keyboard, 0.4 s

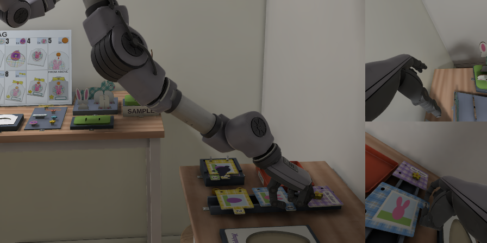R 247 588 1169, 1 100 4, 100 0 -7, 9, tips 15 28 109, 22 61 110, 5 44 66, -12 41 59, -28 39 53. L -286 327 2130, 0 100 0, -73 0 -68, 96, tips 15 12 123, 26 -105 124, 5 -106 125, -16 -106 122, -40 -102 103. Base. Camera 609, 0 31 95, 100 0 0

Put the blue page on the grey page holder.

R> a1 f2 z3 thumb 0 -5 1 index 0 5 2
